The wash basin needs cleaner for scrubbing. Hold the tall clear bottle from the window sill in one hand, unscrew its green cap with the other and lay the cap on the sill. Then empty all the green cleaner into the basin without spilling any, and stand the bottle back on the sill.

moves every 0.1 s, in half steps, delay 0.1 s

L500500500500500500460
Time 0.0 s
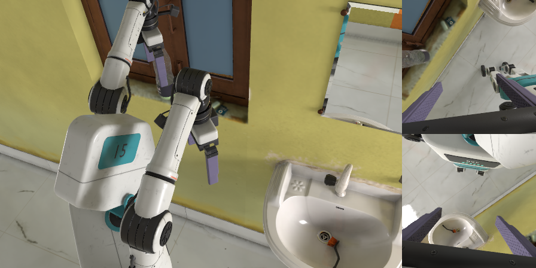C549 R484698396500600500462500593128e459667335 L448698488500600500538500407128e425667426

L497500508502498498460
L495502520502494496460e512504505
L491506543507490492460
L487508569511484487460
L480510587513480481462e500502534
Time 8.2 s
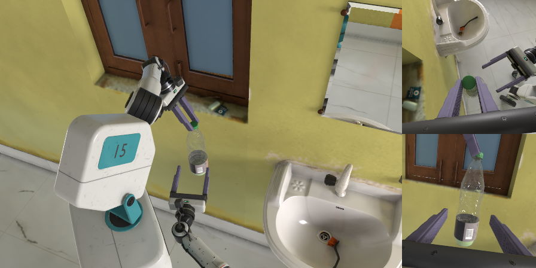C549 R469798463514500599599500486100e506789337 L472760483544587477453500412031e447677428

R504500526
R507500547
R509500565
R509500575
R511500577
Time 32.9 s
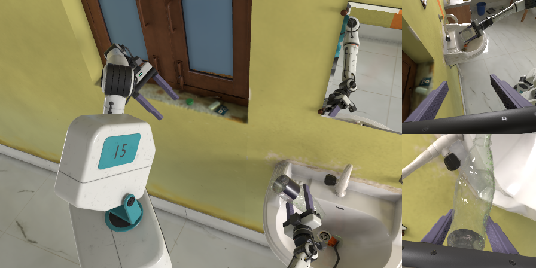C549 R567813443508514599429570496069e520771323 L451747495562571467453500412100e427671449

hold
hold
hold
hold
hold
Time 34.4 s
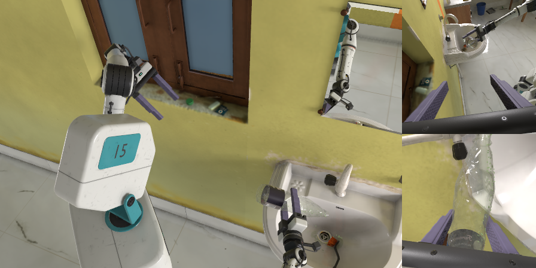C549 R558820442508514599465593490069e518777318 L451747495562571467453500412100e427671450

R464502493496492446500
R460488495496492444500
R458478497496492444500
R449470506498492446500
R438466520498492448500
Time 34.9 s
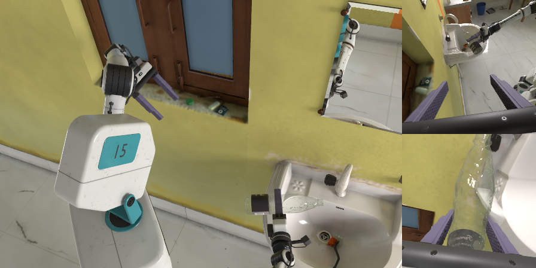C549 R546817441509514599523596485069e514783308 L451747494562571467453500412100e427671450

R429466537497496452500
R422464551499498456500
R418464556501498458500
R418466558501498460500
R418466560499498460500
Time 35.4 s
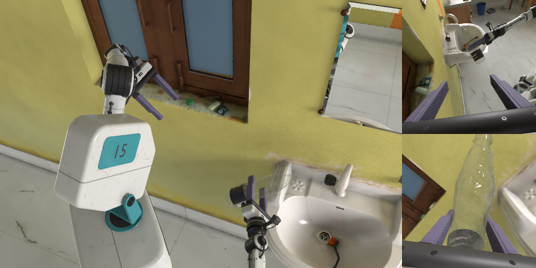C549 R525808454511511599561577484069e509791313 L451747495562571467453500412100e427671449

R418464560499498460500
R416466560499498460500
R416466560499498460500
R416464560499498460500e481502567
R416466558499498460500e481498571 L500502500
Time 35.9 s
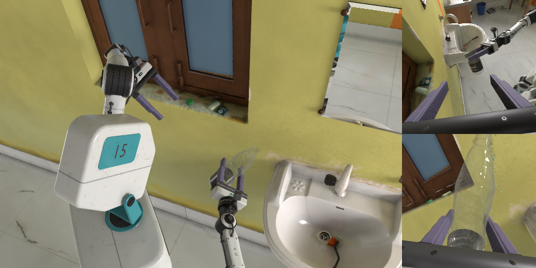C549 R504799469514508599584551484069e505793326 L451747495562571467453500412100e427671449

R418466558499498458500e481492573 L506508496
R418466560499498460500 L515516491
R418466558499498462500 L527530486
R422470553499498464500 L537542481
R439474542498498470500 L542546479
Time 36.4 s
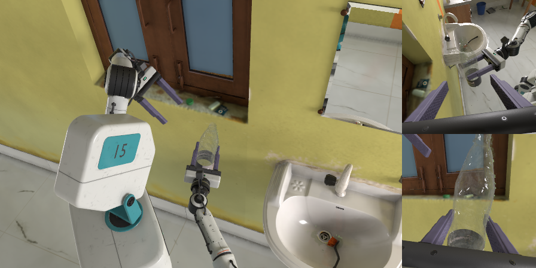C549 R479789487514503599598512485069e498789351 L456753492562571467453500412100e431672449

R456482531498498478500 L537542481
R475490518499498488500 L527528486
R489496507 L515516493
R498498500500500498500 L504506496
hold
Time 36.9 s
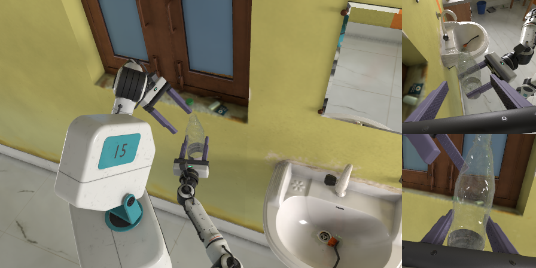C549 R473786491514503599599501486069e496786357 L462760488562571467453500412100e436674448

L500500500
hold
L502502500
L506506496
L513516493
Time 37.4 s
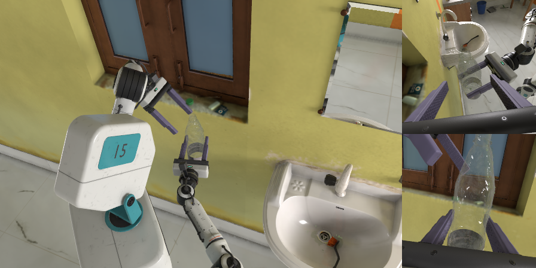C549 R473786491514502599599500486069e496786357 L463761488562571467453500412100e436674448

L527530486e510504499
L537542481
L542546477
L542548477
L537542481
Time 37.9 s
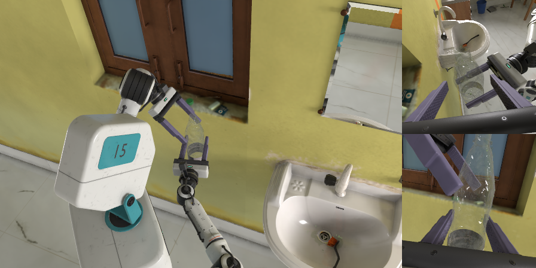C549 R473786491514502599599501486069e496786357 L473772483562571467453500412100e442677448

L529532486
L519518491
L508510495
L502504498
hold
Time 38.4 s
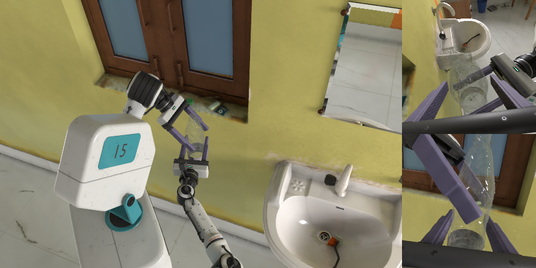C549 R473786491514502599599501486069e496786357 L477777480562571467453500412100e445679447

L500500500
L500500500500500500497
hold
hold
L500500500500500500497
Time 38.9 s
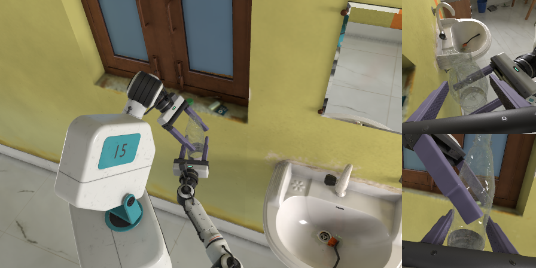C549 R473786491514502599599500486069e496786357 L477777480562571467453500412097e445679448

hold
L500500500500500500497
hold
L500500500500500500497
hold
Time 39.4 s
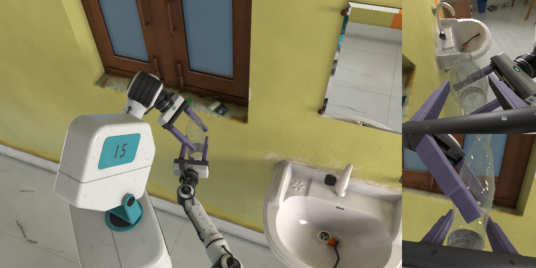C549 R473786491514502599599500486069e496786357 L477777481562571467453500412088e445679448

L500500500500500500497
hold
L500500500500500500497
hold
L500500500500500500497
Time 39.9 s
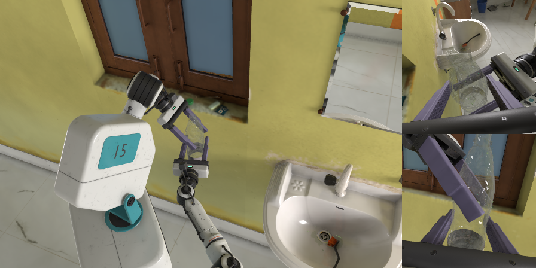C549 R473786491514502599599501486069e496786357 L477777481562571467453500412082e445679448

hold
L500500500500500500497
hold
L500500500500500500497
hold
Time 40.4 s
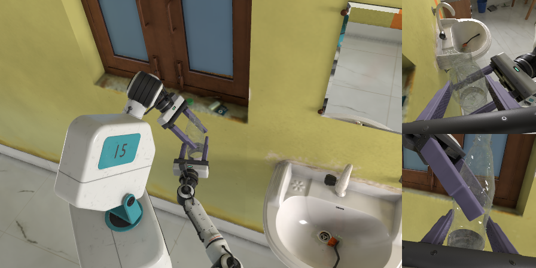C549 R473786491514502599599501486069e496786357 L477777480562571467453500412073e445679448

L500500500500500500497
hold
L500500500500500500497
hold
L500500500500500500497
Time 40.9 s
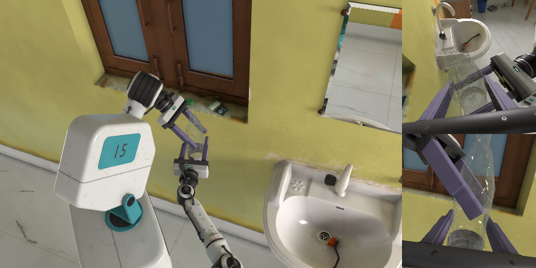C549 R473786491514503599599501486069e496786357 L477777481562571467453500412070e445679448

hold
L500500500500500500497
hold
hold
R500500500500500500535
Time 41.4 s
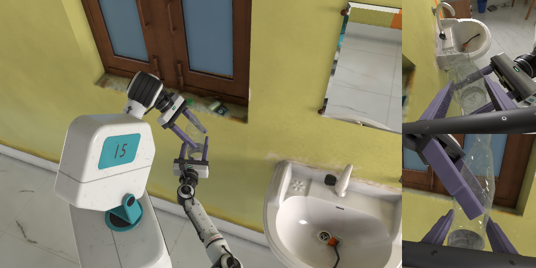C549 R473786491514502599599501486069e496786357 L477777481562571467453500412070e445679448

hold
hold
hold
L500500500500500500497
hold
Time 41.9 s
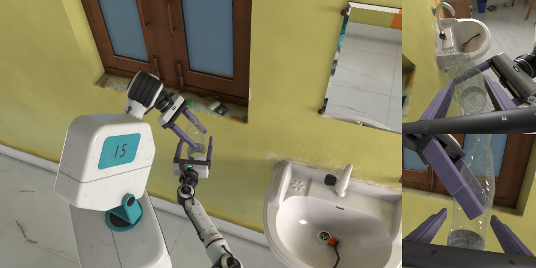C549 R473786491514502599599501486104e496786357 L477777481562571467453500412069e445679448

R498500494
R497500482
R495500460 L500498500
R493500435 L498496502500498500500
R489498421 L489486507500490500500
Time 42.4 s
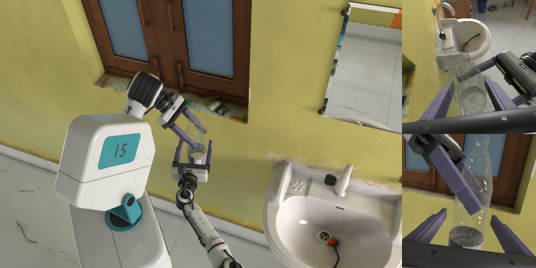C549 R472786483514503599599501486104e499788351 L477777481562571467454500411069e445679447

R490498419 L477472514500478500500
R491498431 L462456525500464500500
R493498451 L447440536500454500500
R496500472 L437432544500446500500
L433428545500442500500e496490436
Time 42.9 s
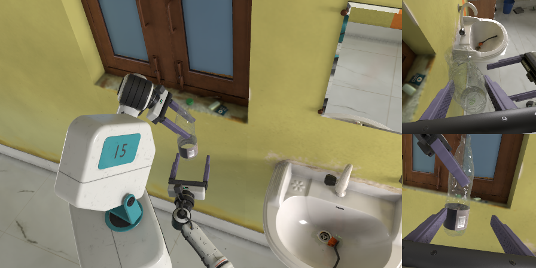C549 R470785467514503599599501486104e504790339 L465764489570571492488500401069e439673436

L434430550500442500500e508500440
L438436556500446500497e509502459
L439446570500450500500e525512490
L442458584500454500500e527516516
L449470595500456502500e514510531
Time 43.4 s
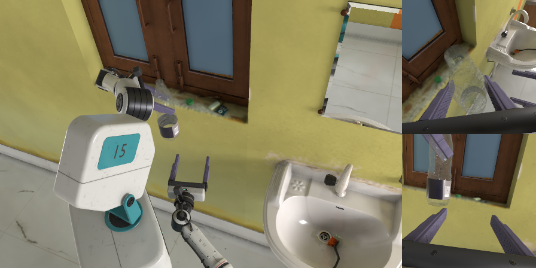C549 R470785467514503599599501486104e504790339 L448747506566571526537500407069e443675429

L453478601500458500500e505506540
L455482603500460500500e505508548
L457484603502462500500e505512548
R500500500 L467486600502468500500e505514548
L479492593502474500500e504516550
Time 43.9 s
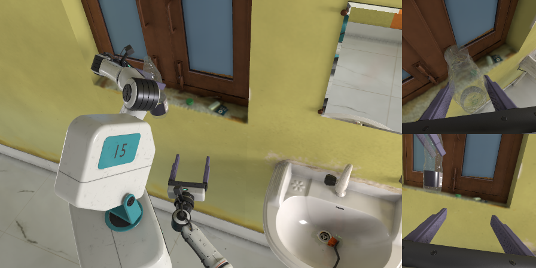C549 R470785467514503599599501486104e504790339 L436742534552571547567499426069e444677442

L496500584502482500500e505518548
L513508577
L525514570
L528516564500498500500
L524516554
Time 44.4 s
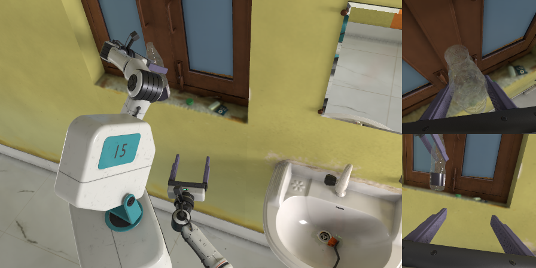C549 R470785467514503599599501486104e504790339 L439744554548571552573499432069e444683456

L517516541502500500500
L512516525
L505514510
L502512502
L500508500
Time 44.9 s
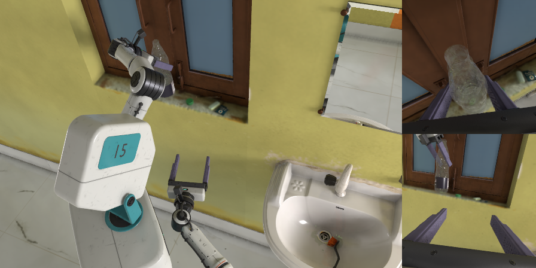C549 R470785467514503599599501486104e504790339 L442748560548571552573500432069e445685460

L500504500
L500502500
hold
hold
L500500500500500500527
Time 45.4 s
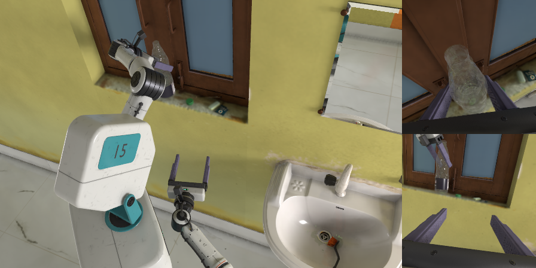C549 R470785467514502599599501486104e504790339 L442749560548570552574500432069e445686461

hold
hold
hold
hold
hold
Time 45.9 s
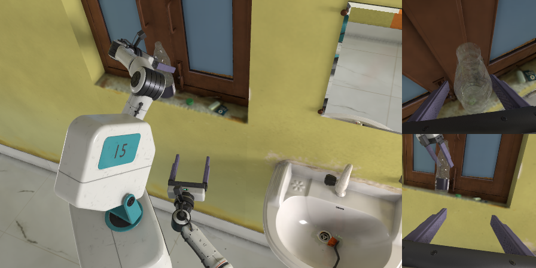C549 R470785467514503599599501486104e504790339 L442749560548570552574500432096e445686461

L498500496
L495496490
L488490477
L481486463
L473480450
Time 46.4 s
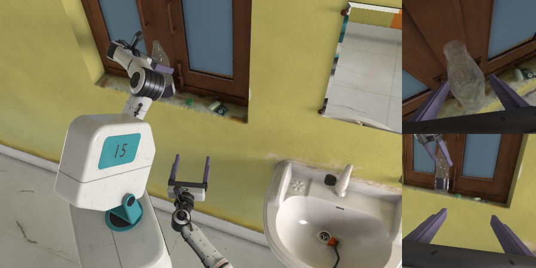C549 R470785467514502599599501486104e504790339 L440747556548570552574500432096e445683457

L468474442
L468466438
L468458436e490474449
L472460444e487478453
L479466456e490484465
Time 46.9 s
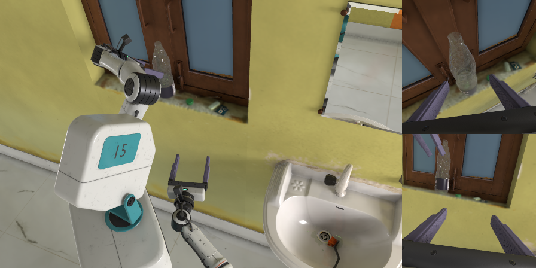C549 R470785467514502599599501486104e504790339 L432738541548570553574500432096e443678447

L488478473
L495490490
L498498498
hold
hold
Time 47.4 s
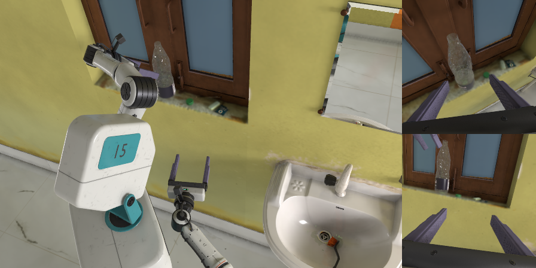C549 R470785467514503599599501486104e504790339 L429735536548570552574500432096e442676442

hold
hold
hold
hold
hold
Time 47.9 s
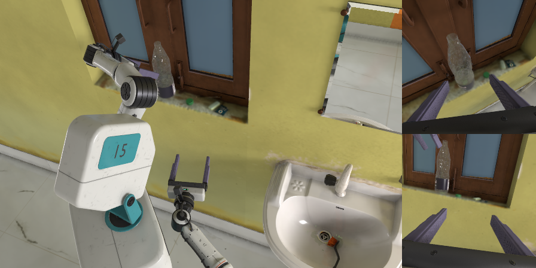C549 R470785467514503599599501486104e504790339 L429735536548570552574500432096e442676442

hold
hold
hold
hold
hold
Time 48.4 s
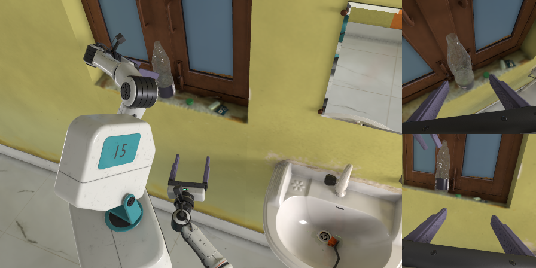C549 R470785467514502599599501486104e504790339 L429735536548570552574500432096e442676442

hold
hold
hold
hold
hold
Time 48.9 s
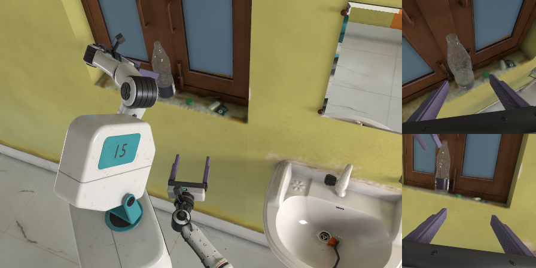C549 R470785467514502599599501486104e504790339 L429735536548570552574500432096e442676442

hold
hold
hold
hold
hold
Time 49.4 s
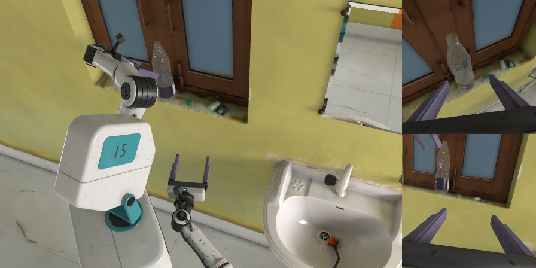C549 R470785467514502599599501486104e504790339 L429735536548570552574500432096e442676442

done
